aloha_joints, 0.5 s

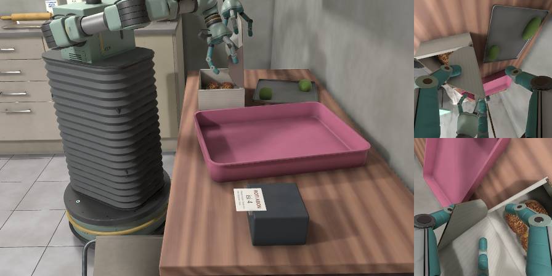R joints 105 1 -95 73 -143 110 75, 635 21 972, 51 -18 -84, -63 58 -51, 90, tips 0 -54 146, 46 26 146, -45 26 147. L joints 113 59 -94 104 -103 82 74, 550 260 1023, 43 -34 -84, 63 77 1, 90, tips 0 53 146, 47 -25 147, -46 -27 146. Torso joints 247. Base. Camera 1203 -1128 1347, -45 76 -46, 87 50 -2
[1.977, 1.030, -1.635, 1.819, -1.796, 1.439, 1.286, 0.63, 0.000, 0.053, 0.146, 0.047, -0.025, 0.147, -0.046, -0.027, 0.146, 1.835, 0.018, -1.656, 1.280, -2.493, 1.924, 1.312, 0.63, 0.000, -0.054, 0.146, 0.046, 0.026, 0.146, -0.045, 0.026, 0.147, 0.247, 0.000, 0.000, 0.000]

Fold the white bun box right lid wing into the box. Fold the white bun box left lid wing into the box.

[1.937, 1.009, -1.600, 1.836, -1.762, 1.386, 1.362, 0.64, 0.000, 0.054, 0.146, 0.045, -0.030, 0.147, -0.047, -0.024, 0.147, 1.856, 0.005, -1.684, 1.387, -2.510, 1.929, 1.554, 0.66, 0.000, -0.051, 0.147, 0.046, 0.027, 0.146, -0.053, 0.026, 0.146, 0.247, 0.000, 0.000, 0.000]
